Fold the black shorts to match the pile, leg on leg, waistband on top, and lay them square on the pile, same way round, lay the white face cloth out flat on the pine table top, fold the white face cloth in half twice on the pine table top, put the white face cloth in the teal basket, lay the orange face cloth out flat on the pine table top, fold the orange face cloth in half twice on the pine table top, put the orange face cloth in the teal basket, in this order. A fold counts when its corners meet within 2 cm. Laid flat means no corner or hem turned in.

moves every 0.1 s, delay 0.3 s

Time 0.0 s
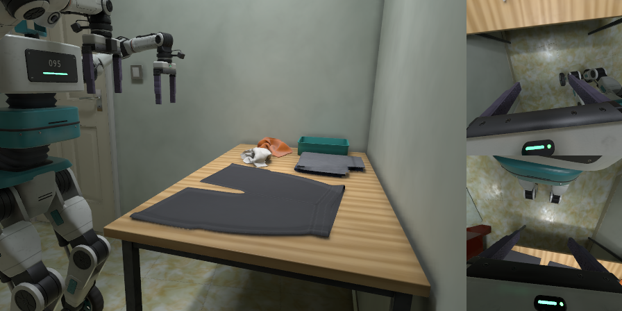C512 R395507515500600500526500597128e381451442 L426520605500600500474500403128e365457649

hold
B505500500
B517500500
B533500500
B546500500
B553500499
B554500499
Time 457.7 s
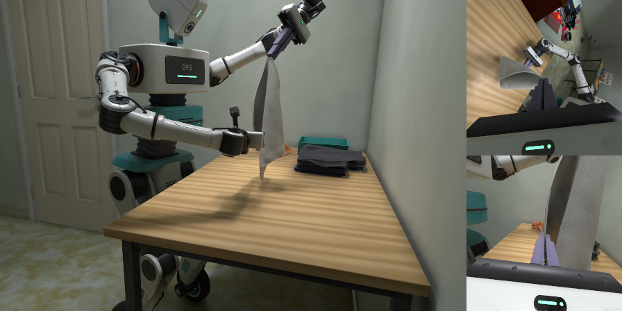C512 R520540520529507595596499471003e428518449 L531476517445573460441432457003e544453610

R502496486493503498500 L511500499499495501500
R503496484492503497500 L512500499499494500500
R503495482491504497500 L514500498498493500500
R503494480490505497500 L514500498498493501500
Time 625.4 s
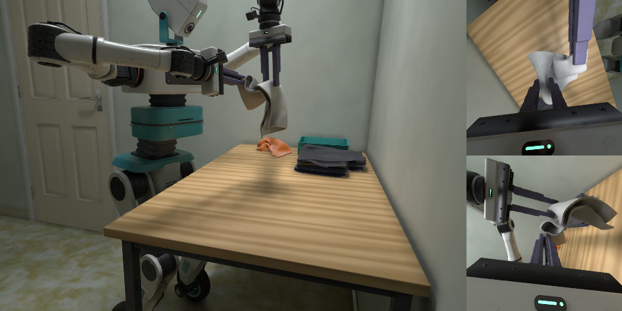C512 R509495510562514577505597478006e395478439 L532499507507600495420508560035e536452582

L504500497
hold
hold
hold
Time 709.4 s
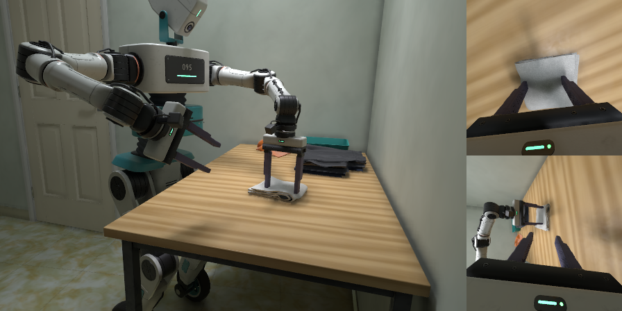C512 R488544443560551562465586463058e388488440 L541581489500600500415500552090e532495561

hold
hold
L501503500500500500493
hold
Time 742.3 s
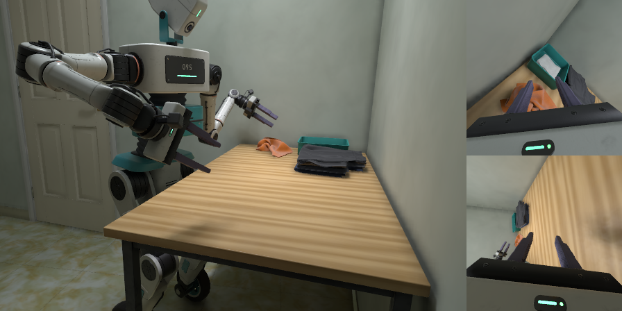C512 R488544443560550562465586463058e387488440 L559546670584550478521433428060e471561636

L477502507495498498500e478498497
L475503509494497498500
L475506510493497498500
L475508510493497498500
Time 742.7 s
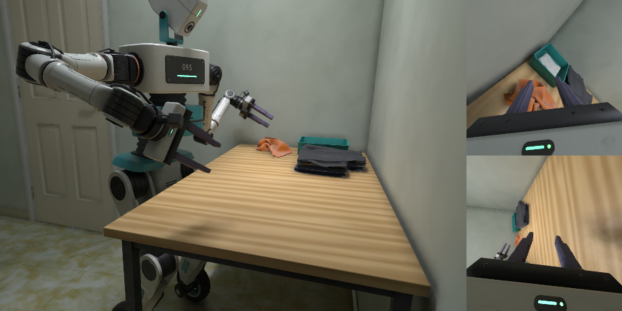C512 R488544443560550562465586463058e387488440 L552547672585548477521430432060e465560636

L478511510492496498500e483498493
L481514511491496498500e480497494
L486518511491496498500e486498494
L491521511491497498500
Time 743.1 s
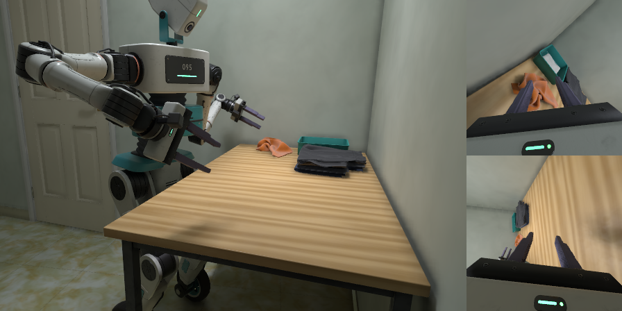C512 R488544443560550562465586463058e387488440 L541549676587543477522422441060e458560633

L495522508492497498500
L497520506494498499500
L498515505497498500500
L500510504498499500500
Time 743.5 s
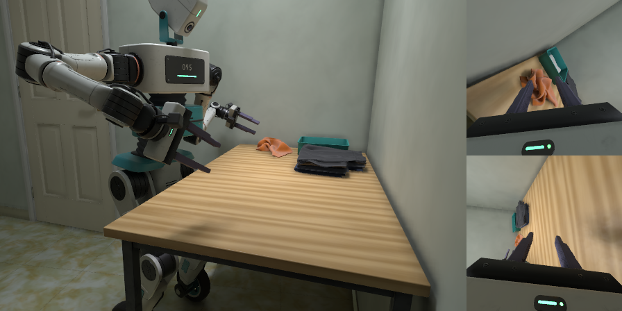C512 R488544443560550562465586463058e387488440 L536558681590536476522414454060e453559631

hold
hold
L500500500
hold
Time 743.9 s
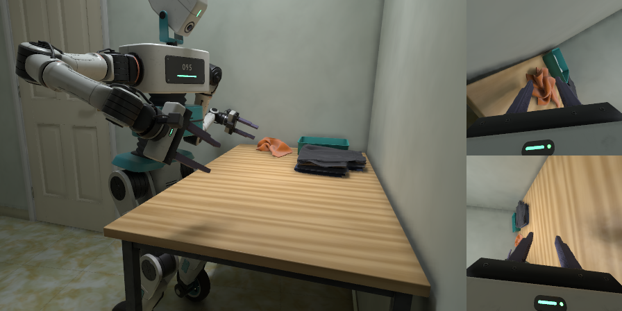C512 R488544443560550562465586463058e387488440 L535564683591534476522412459060e453560630

hold
L501501500499499500500
L503502500498499500500
L505503500496499501500
L508504500495498501500
L511504499493497502500
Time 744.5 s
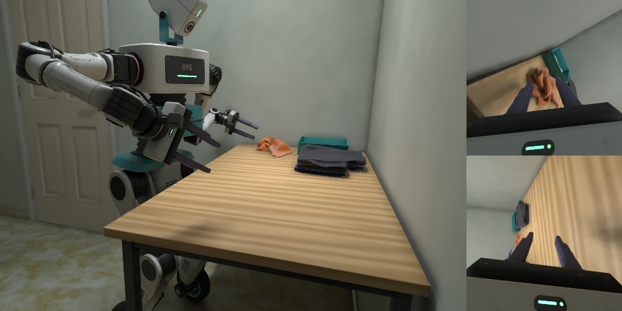C512 R488544443560550562465586463058e387488440 L536564683591534476523412459060e453560629

L513505498493497502500
L514505498494498502500
L515505497495498501500
L517505496
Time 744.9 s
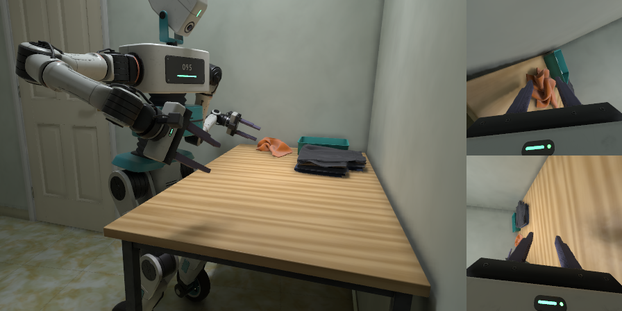C512 R488544443560550562465586463058e387488440 L539565683591534476525409467060e455560629

L518505495499499500500
L517504495
L514503496e511502498
L510502497
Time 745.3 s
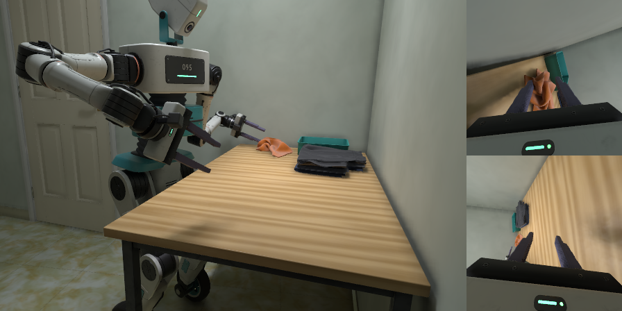C512 R488544443560550562465586463058e387488440 L546568681591534476528408474060e459561629

L506501498500500500479
L503501499
L501501500500500500460
L500501500
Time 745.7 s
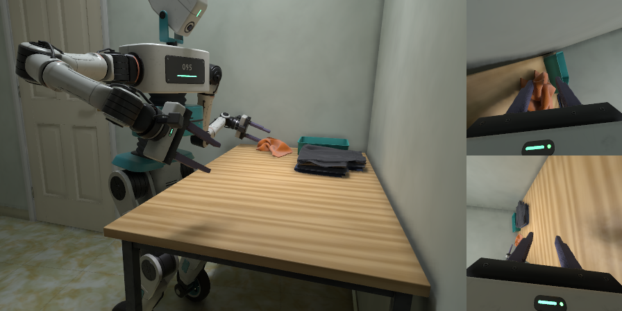C512 R488544443560550562465586463058e387488440 L552569680591534476528407475060e463562627

L499501500500500500470
hold
L499502500
hold
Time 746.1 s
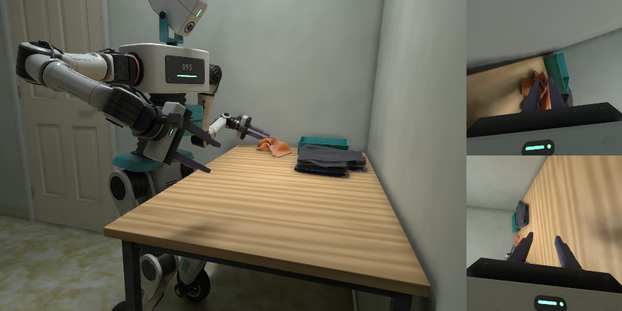C512 R488544443560550562465586463058e387488440 L553569679591534476528407475020e463562627

hold
hold
hold
hold
